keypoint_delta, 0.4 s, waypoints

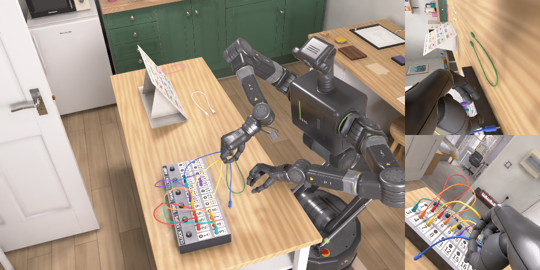R 30 1002 1061, -30 94 -16, -83 -34 -45, 0, tips 17 40 107, 19 51 108, 7 45 63, -10 43 56, -22 42 51. L 122 1120 1048, -72 67 -17, 23 0 -97, 25, tips 15 -27 124, 24 -67 125, 6 -67 125, -10 -40 66, -21 -39 60. Base. Camera 1213, -4 63 78, 100 6 0

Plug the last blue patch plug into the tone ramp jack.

R491518495501500498501500498t504521485i505481484m500500500r499499501l500500500 L486499497499501504501501495t500500500i501499500m500500500r500500500l500500500 B500500500
